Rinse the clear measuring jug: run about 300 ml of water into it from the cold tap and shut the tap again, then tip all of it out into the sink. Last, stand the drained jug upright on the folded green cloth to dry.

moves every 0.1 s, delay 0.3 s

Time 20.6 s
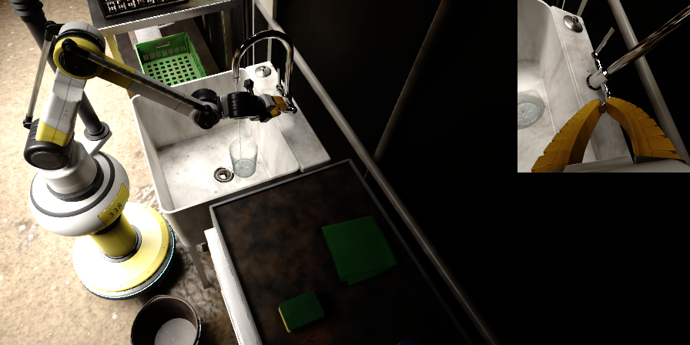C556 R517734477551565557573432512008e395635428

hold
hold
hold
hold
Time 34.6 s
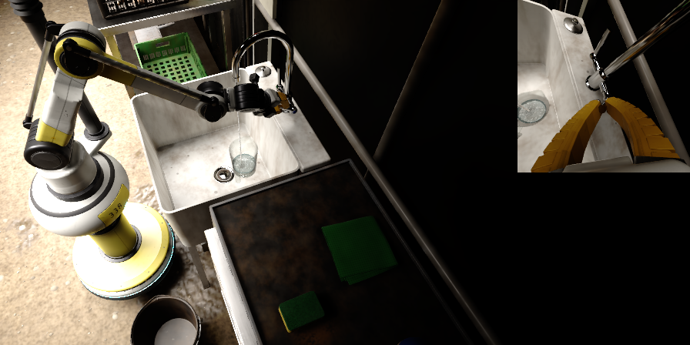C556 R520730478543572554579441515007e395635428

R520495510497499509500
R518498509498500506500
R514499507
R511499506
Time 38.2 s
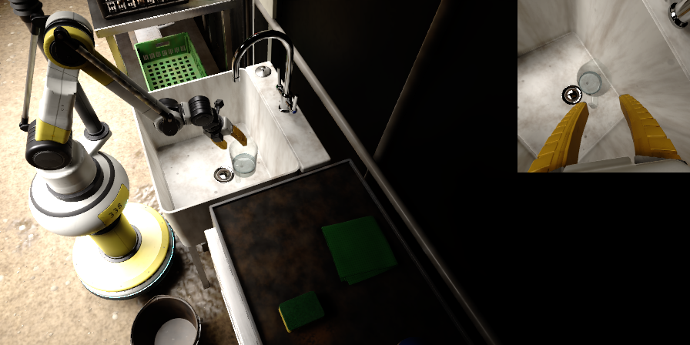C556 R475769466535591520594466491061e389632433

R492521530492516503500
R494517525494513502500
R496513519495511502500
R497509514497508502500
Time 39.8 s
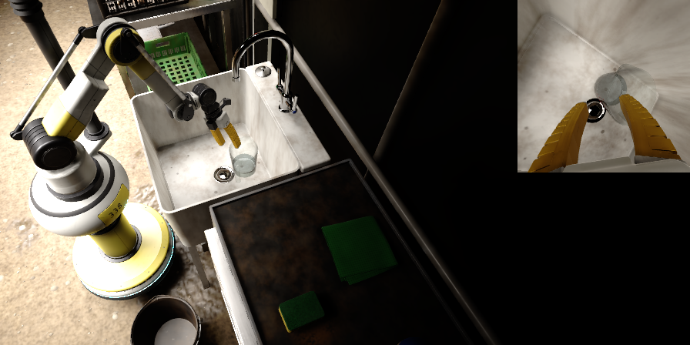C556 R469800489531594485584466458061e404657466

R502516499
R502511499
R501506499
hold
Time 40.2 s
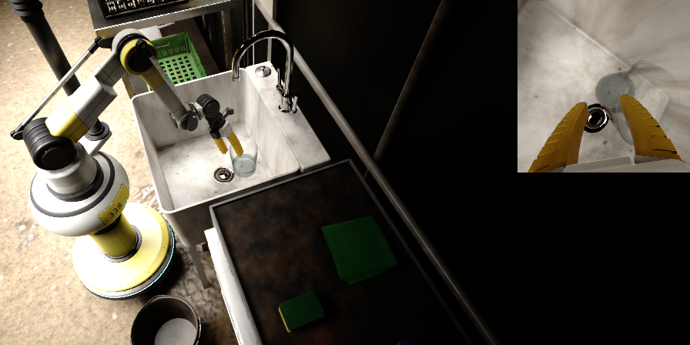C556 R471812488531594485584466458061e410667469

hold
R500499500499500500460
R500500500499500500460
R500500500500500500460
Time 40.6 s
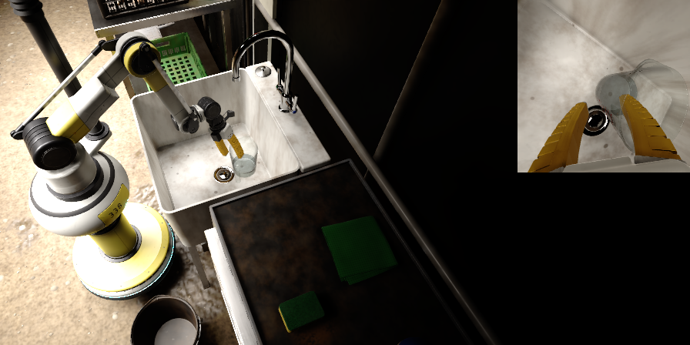C556 R471814488531594485584466458061e412670469

hold
R500500500500500500460
R500500500500500500462
hold
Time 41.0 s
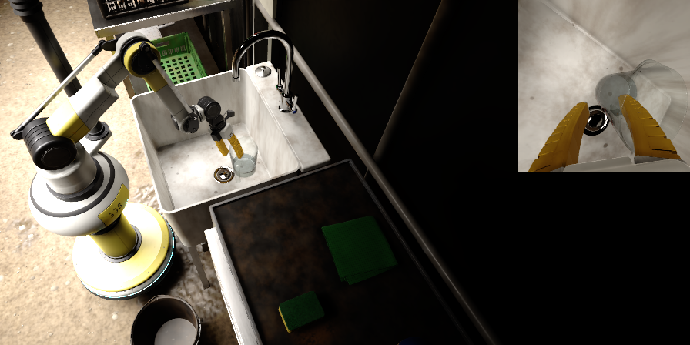C556 R471814488531594485584465459050e411670469

hold
R500500500
R500495500
R500489500
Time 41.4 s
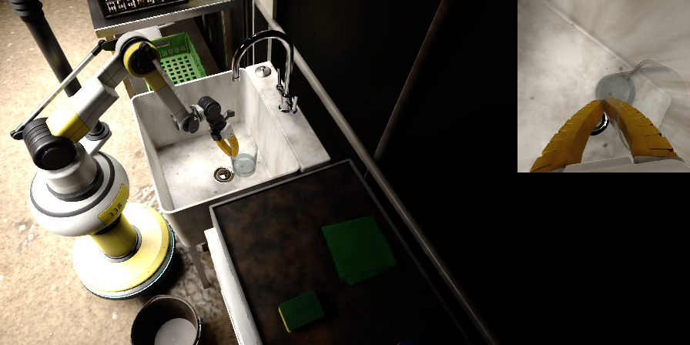C556 R471814488531594485584466459002e411670469

R499481500
R500476500
R500475500
R500479500
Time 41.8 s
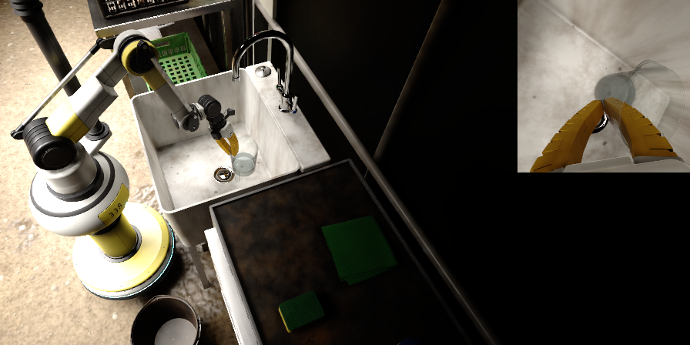C556 R471811488530594485584466458002e411668468

R500488500
hold
R500499500
hold
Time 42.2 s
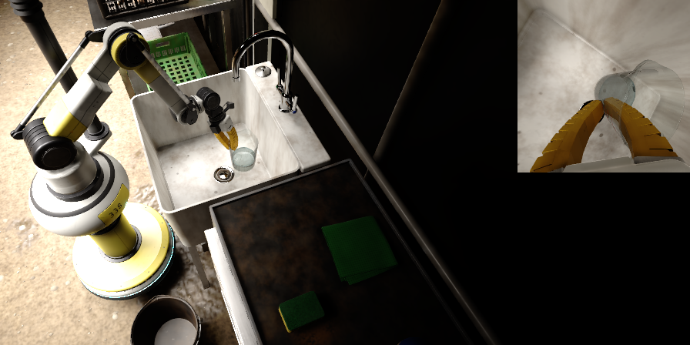C556 R471802488530594485584466458002e407660466

R499498499499499499500
R500494494495497499500
R501489487491495500500
R501485481488493501500
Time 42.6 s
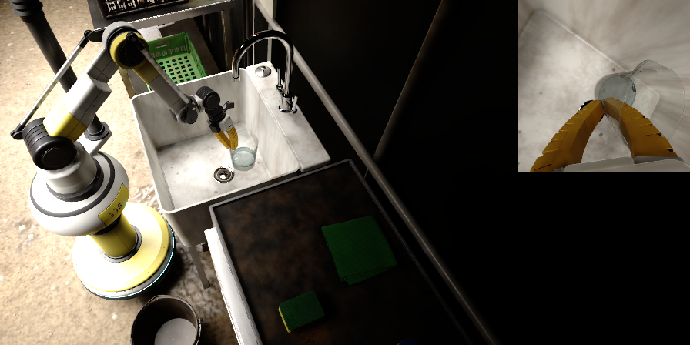C556 R471802488530594485584466459002e406660465

R501483476485491501500
R501480471481489501500
R502477469479488502500
R502475467478487502500
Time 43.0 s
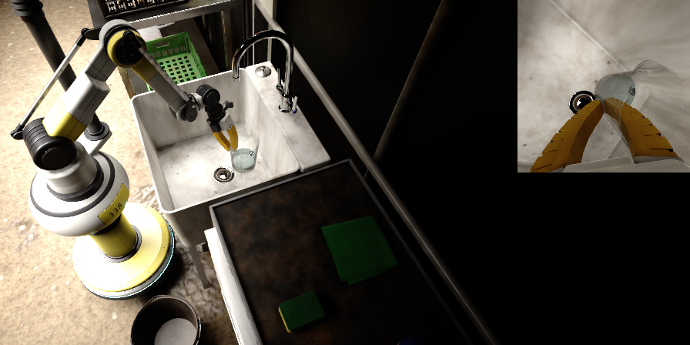C556 R472797481531592475588463472002e405658465

R502476467478487502500
R502476467478487502500
R502476468479488501500
R502476468479488501500
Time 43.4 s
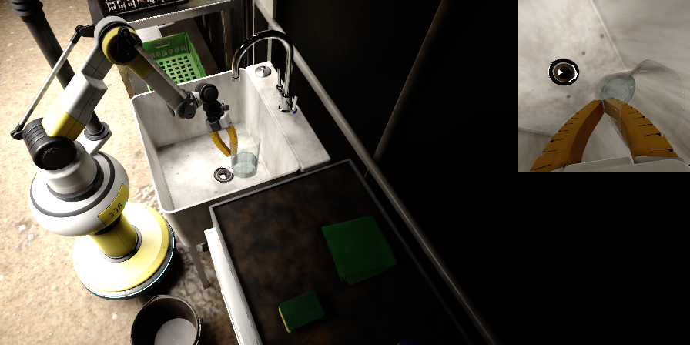C556 R472787467534582454592462501002e403654463

R502477469479488502500
R502478474480490501500
R501478479482492500500
R501479486484494499500
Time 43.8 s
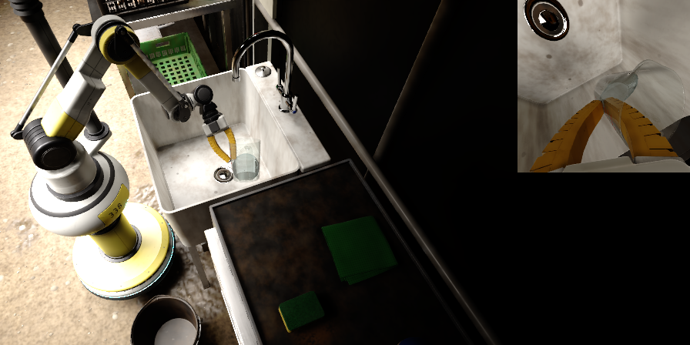C556 R473777453542566438591470530002e402653462

R500479491486497498500
R500479496486499497500
R500480499487500497500
R500480500487500497500
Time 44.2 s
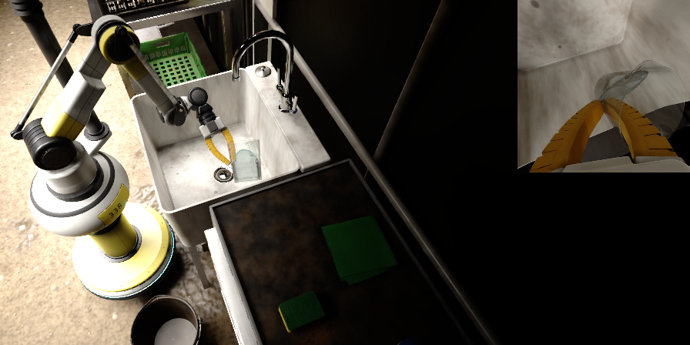C556 R474768444549549428587481546002e402653463

R500480500487500497500
R500480500487500496500
R500480500487500496500
R500479500487500497500
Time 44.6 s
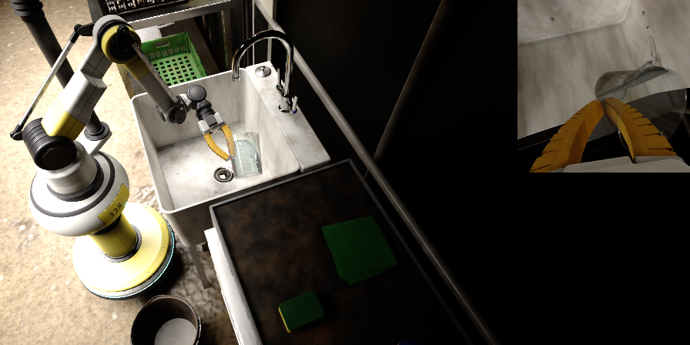C556 R474759444550533420586488549002e402655465

R500478500488500497500
R499476499488500496500
R499474499487500496500
R500471500487500496500
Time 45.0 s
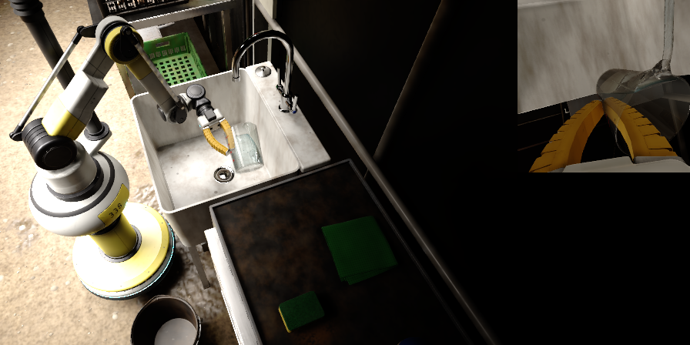C556 R474750444551516416586495551002e402657468

R500468500487500497500
R500460500487500497500
R500451500487500496500
R500445500488500496500
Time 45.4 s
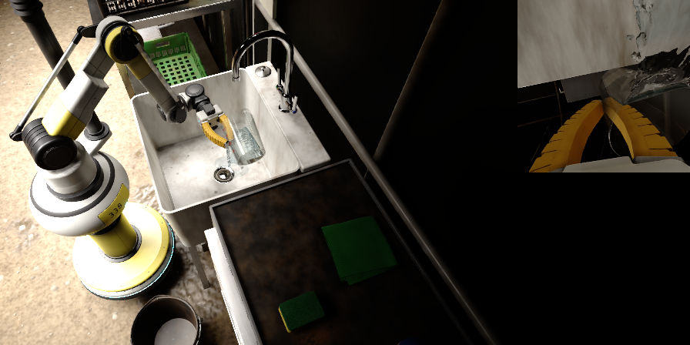C556 R474739444552497414586501552002e402657468

R500444499489500497500
R499443500490500498500
R499443500491500498500
R500444500491500497500
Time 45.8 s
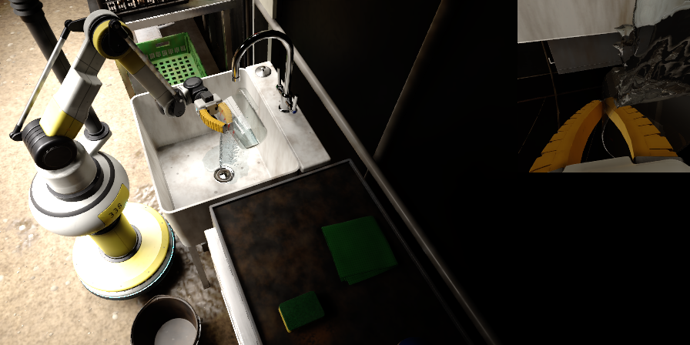C556 R474717444551480416586507551002e398650464

R500445500491499497500
R500449501491499498500
R499456500492500498500
R501464500494500498500
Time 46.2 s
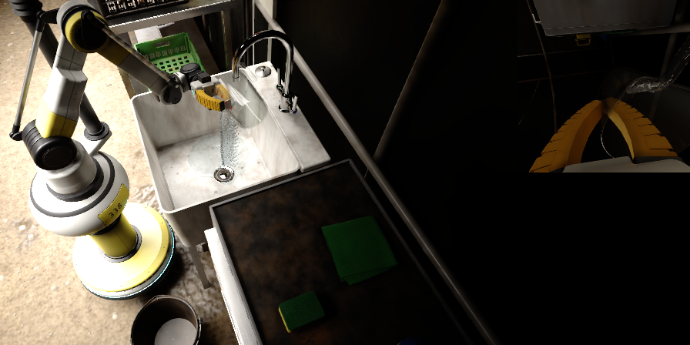C556 R474691443550469419586511549002e389638456

R500473500495500498500
R500486501
R500496501
hold
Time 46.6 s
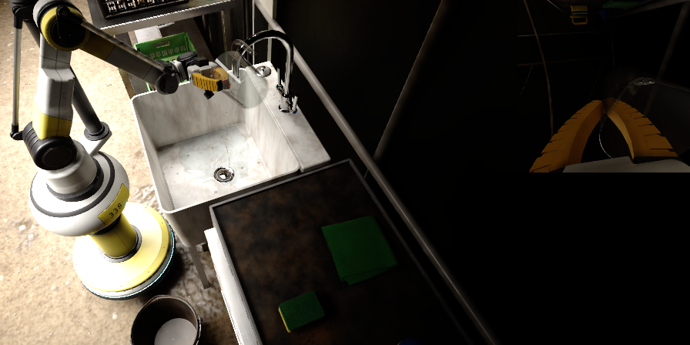C556 R474673443549460423587514548002e380631448

hold
hold
hold
R500498499
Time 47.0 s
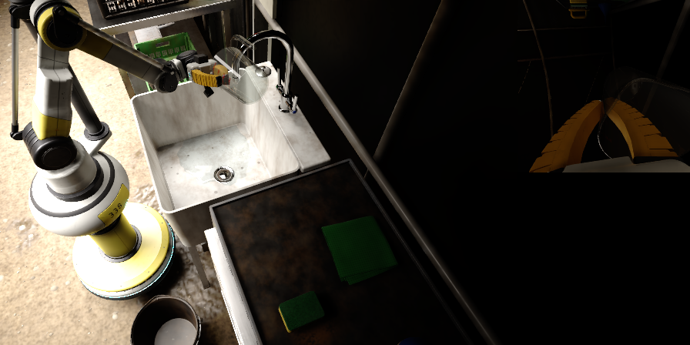C556 R474671444549458424587515548002e379630447

R500495499e498494499
R500490500e499489500
R500485500501500500500e499484500
R500480500e497481498
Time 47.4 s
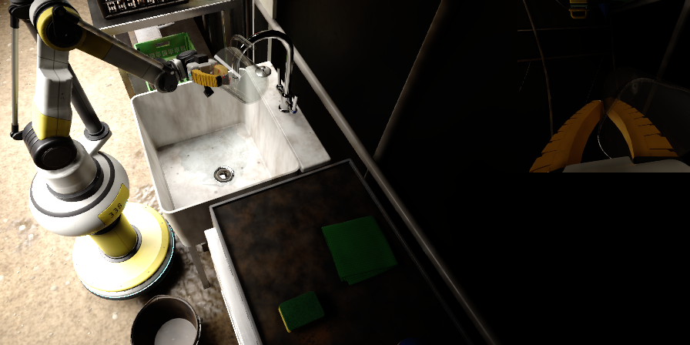C556 R474671443549458424587515548002e379630447

R500475500e496478498
R500473500e496477497
R500477500e498478498
R499479500e500479500
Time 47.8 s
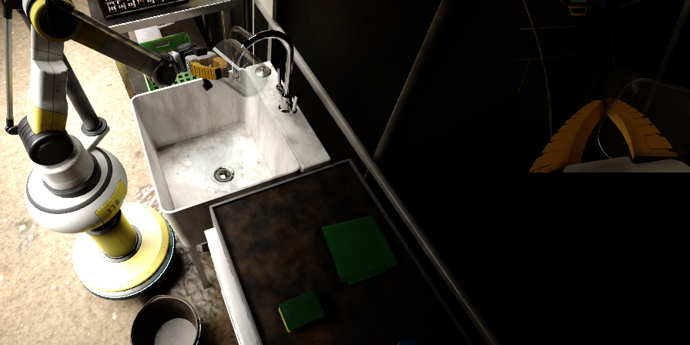C556 R474663443549459423587514548002e378623447

R500478500e500478500
R500479500e500479500
R500479500e500479500
R500478500e499478499
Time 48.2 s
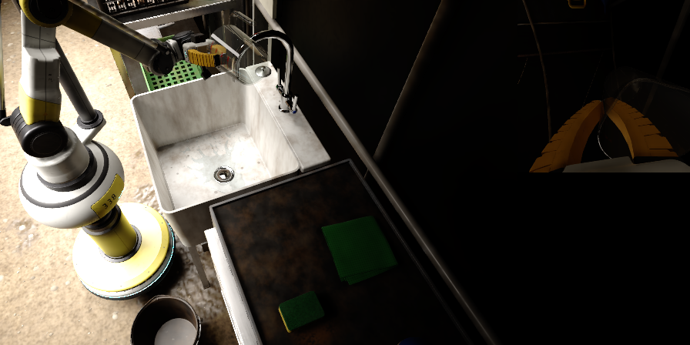C556 R474652444549459423587514548002e378613446

R500478499e499478499
R500479500e500478500
R500478500e499478499
R500476500e498477499
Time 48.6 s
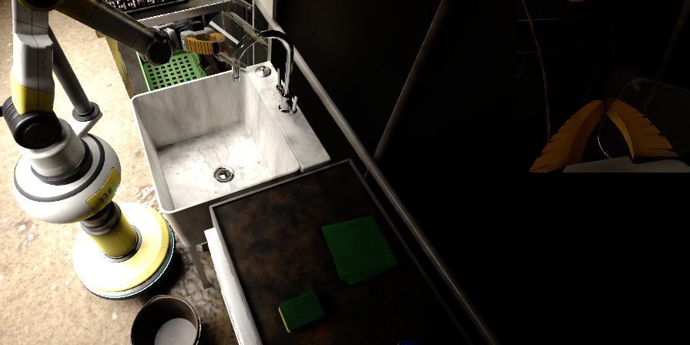C556 R474643444549459423587514548002e378604446

R499476500e499477499
R500478500e500478500
R500479500e500479500
R500478500e499479499
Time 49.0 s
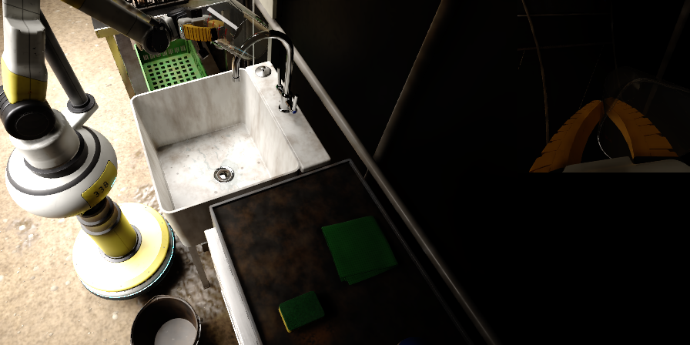C556 R474633443549459423587514548002e378594446

R500479500e500480500
R500482500e501481501
R500487500e504483503
R500493500e503490502
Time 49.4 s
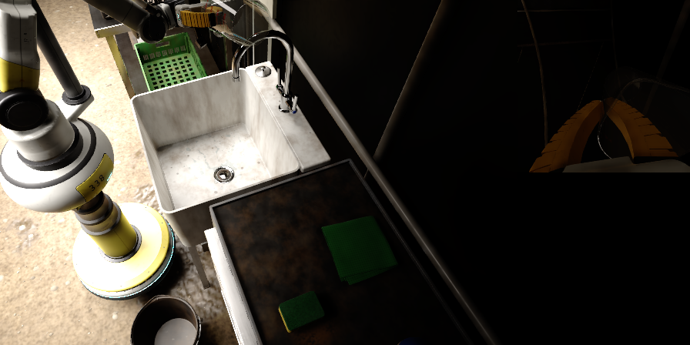C556 R474623444549459423587514548002e378584446

hold
hold
hold
hold
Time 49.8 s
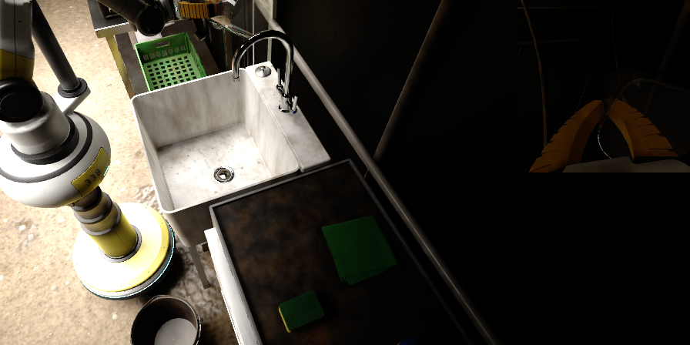C556 R474619444549459423587514548002e379577447

hold
R501508493506501500500
R502517484512502499500
R503525478518503499500
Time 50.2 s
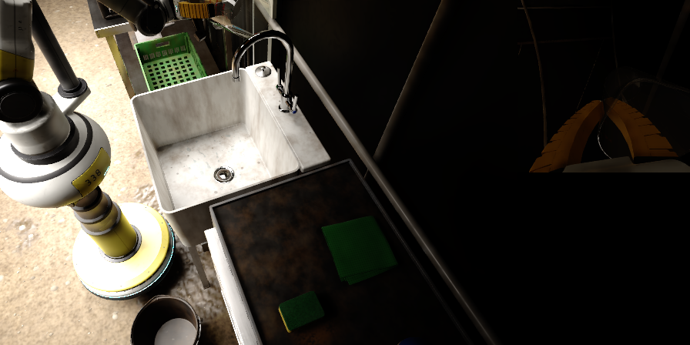C556 R474619444549459423587514548002e379577447

R505530474522503499500
R510535468526504498500
R516539462529505498500
R522537462528505499500
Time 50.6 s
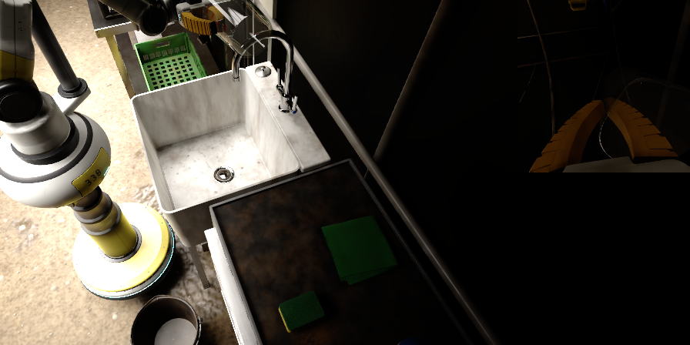C556 R475627436546475415588504547001e379577446

R526535462527504499500
R531532463526503499500
R536528463524503498500
R539525465522503498500
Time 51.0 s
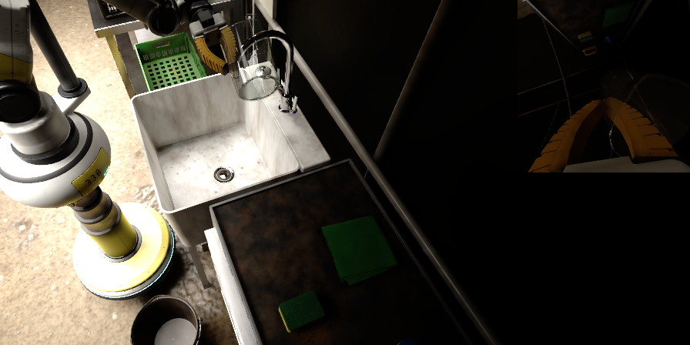C556 R481642422540505408591486539001e381576441

R540523466520502498500
R541522466519502498500
R542521466518502498500
R542522466519502498500
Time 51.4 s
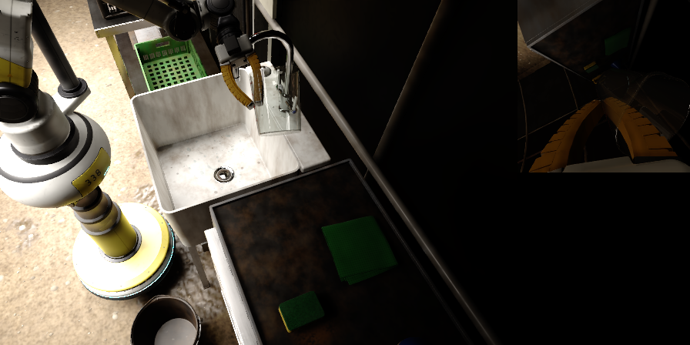C556 R498657404534541415593471523001e386577434

R540522466519502498500
R538523464519502498500
R538525463520502498500
R536527462520502498500
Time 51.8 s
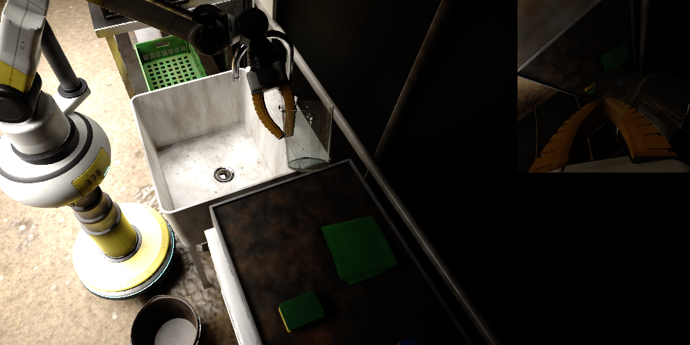C556 R516667389530563429593465509001e396582427

R533528462520502497500
R531529462521503497500
R530530461521503497500
R526530466518502498500
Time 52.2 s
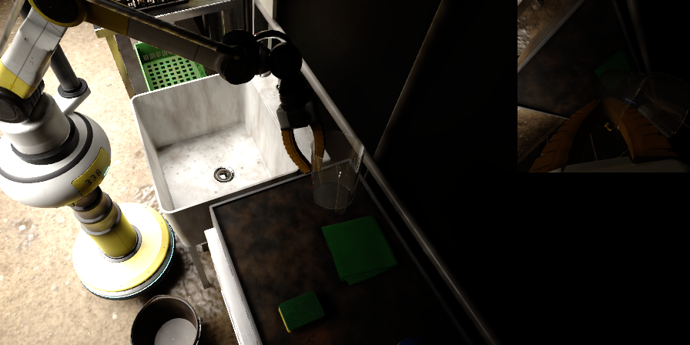C556 R532679372528581449593463493001e408592416

R521528473514502498500
R516525482509501498500
R513524488505500498500
R508518494
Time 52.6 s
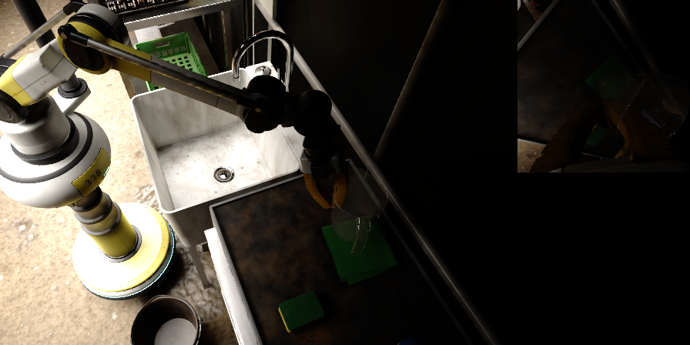C556 R544692357528592474591466477001e419608402

R505512498
hold
hold
hold
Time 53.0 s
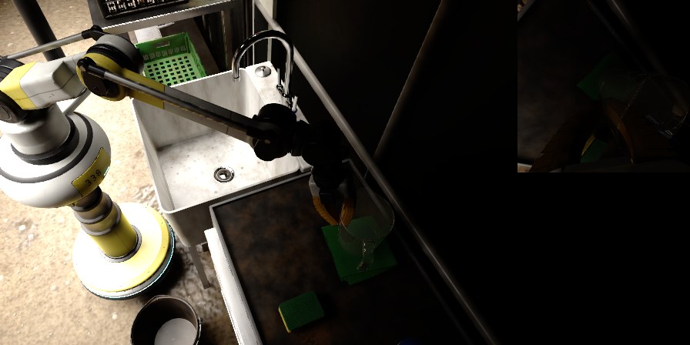C556 R549702352530593481590466474001e425621396

R500500500
R500500500
R500501500499500501500
R500502500498501504500
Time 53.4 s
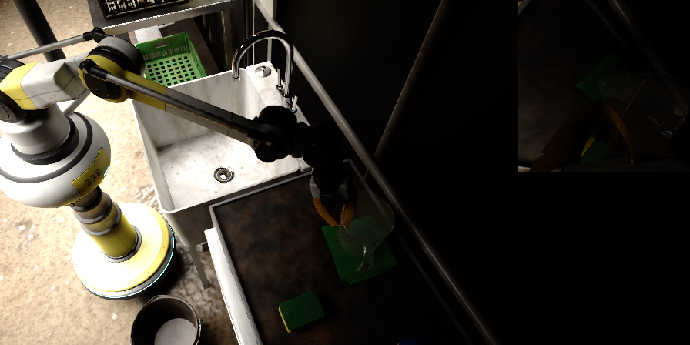C556 R549702352530593480590466474001e425622396

R500504500497501506500
R501506500497500506500
R500505500497500504500
R499504500498500502500
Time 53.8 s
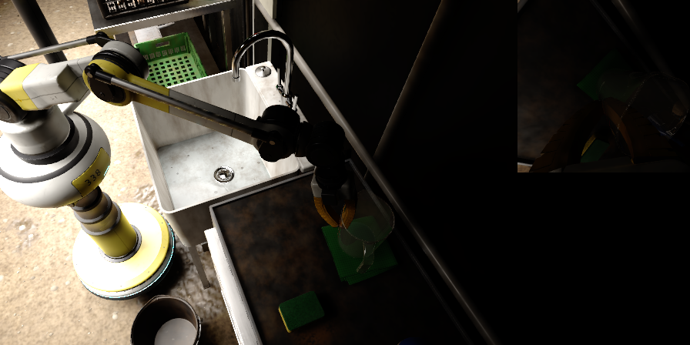C556 R549703352526594479592469474001e427624397

R500504500
R500505500
R500505500
R500499500
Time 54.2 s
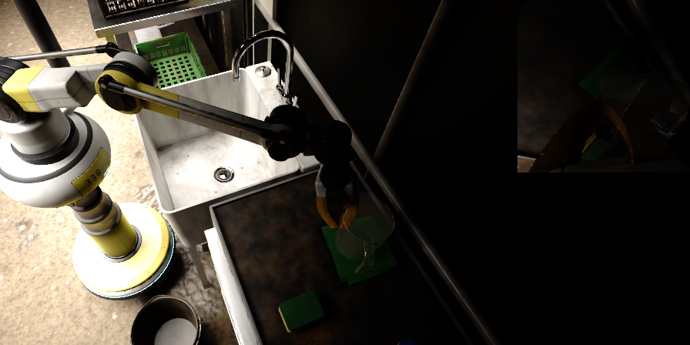C556 R549706352520595475593474475001e430631397

hold
hold
hold
hold
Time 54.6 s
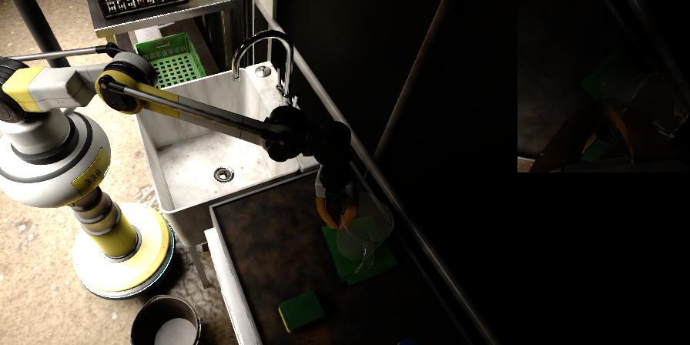C556 R549706352520595475593474475001e430632397

hold
R500500500500500500540
R500500500501500500540
R500500500501500500540
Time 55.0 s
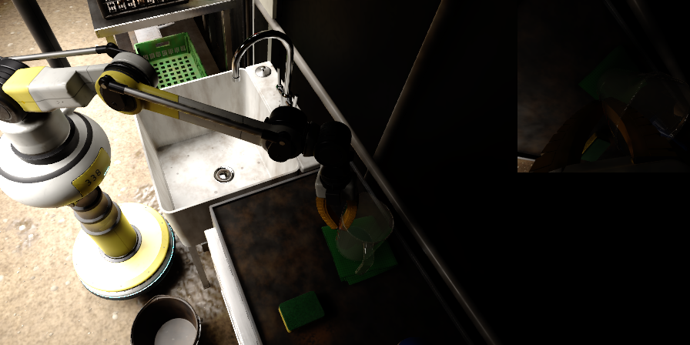C556 R549706352520595475593474475001e430632397

R500500500500500500540
R500500500500500500540
R500500500500500500527
hold
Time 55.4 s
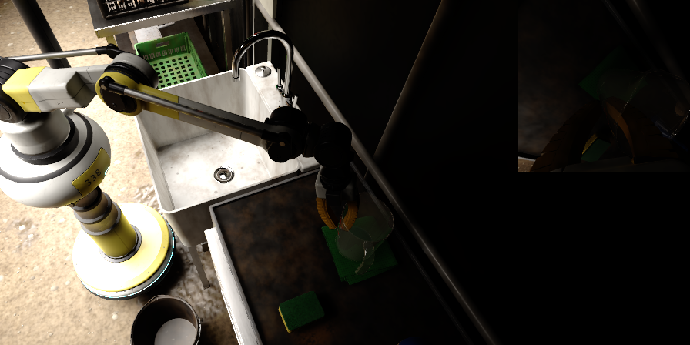C556 R549706352520595476593474475021e430632397

hold
R500499501
R499492501502500498500
R498483501503500497500
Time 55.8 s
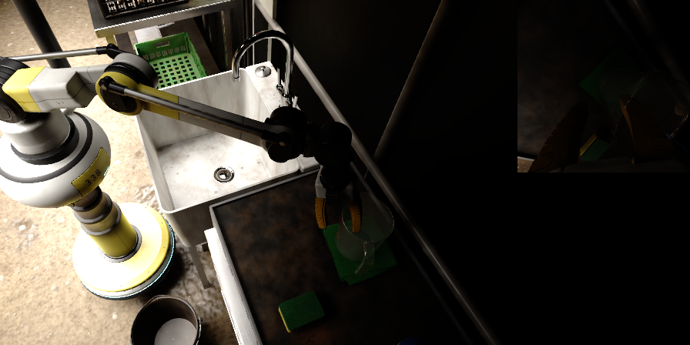C556 R549706352520595476593474475062e430632397

R496474501505500495500
R496468502506500494500
R494461503506500495500
R492455503505500496500
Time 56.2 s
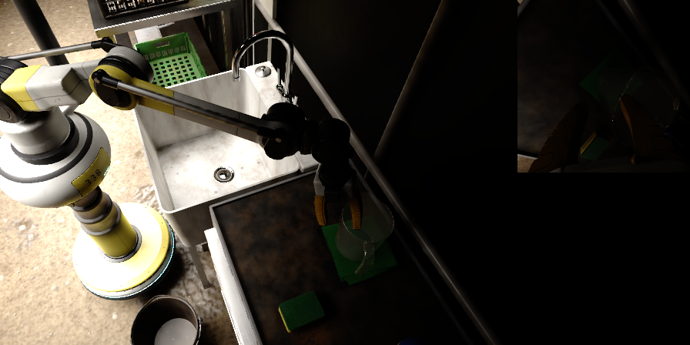C556 R549701353523595479592472474062e428628397

R488455504504500496500
R482459506503500496540
R471469510501500495540
R461480513499500495540
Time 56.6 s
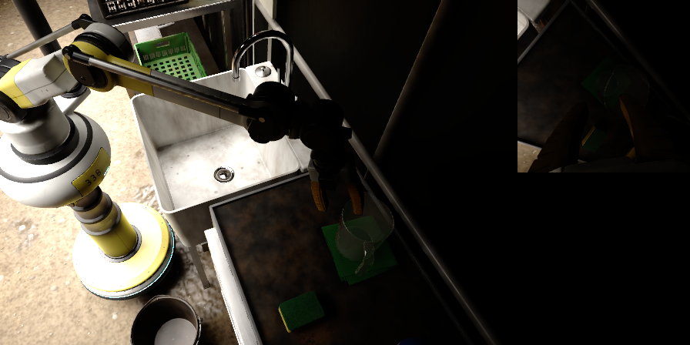C556 R546685354530595486590468472062e421614396

R459487513499500495540
R464491512499500496540
R471494509499500498540
R478494507499500499519
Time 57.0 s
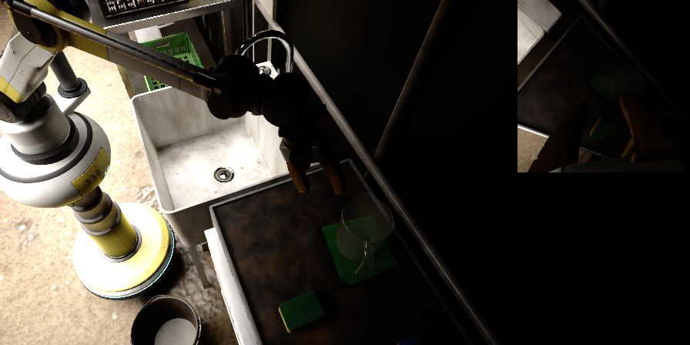C556 R534672358537592488588461471062e406594400

R487497504
hold
hold
R501500500
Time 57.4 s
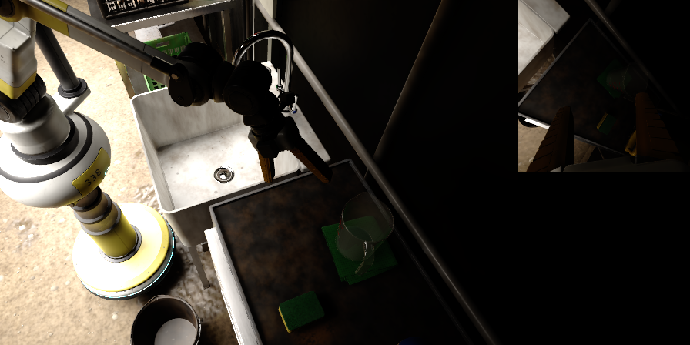C556 R520668363542590486585456472111e392582405

hold
hold
hold
hold
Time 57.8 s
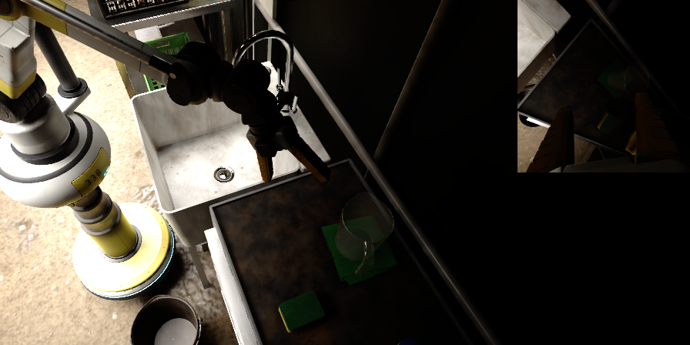C556 R519668363541590486586456472111e392581405

hold
hold
hold
hold
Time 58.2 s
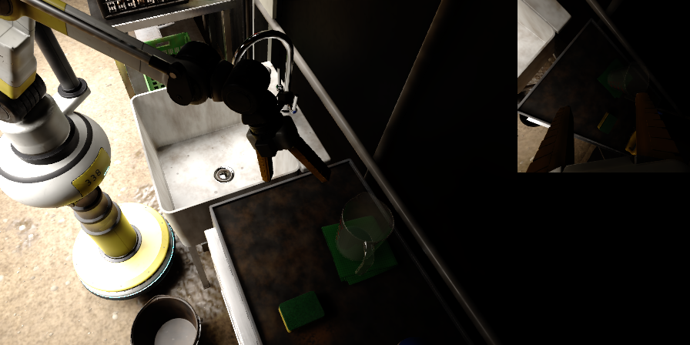C556 R520668363541590486586457472111e392581405

hold
hold
hold
hold
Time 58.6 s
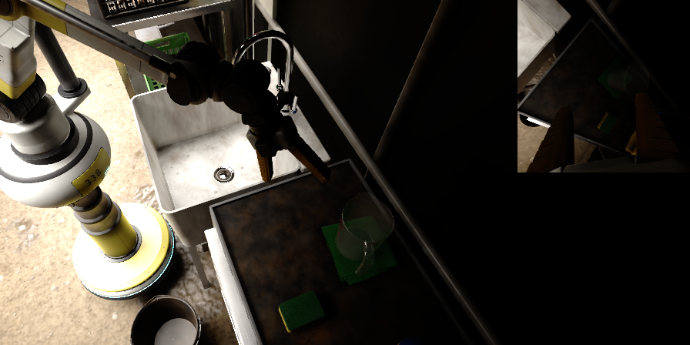C556 R520668363541590486586457472111e392581405

hold
hold
hold
hold
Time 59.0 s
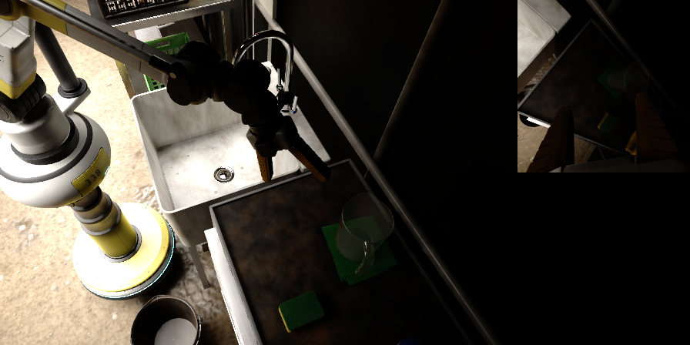C556 R520668363541590486586457472111e392581405

hold
hold
hold
hold
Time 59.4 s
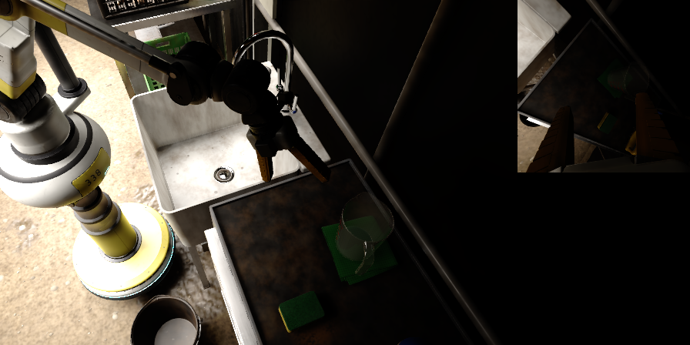C556 R520668363541590486586457472111e392581405

done
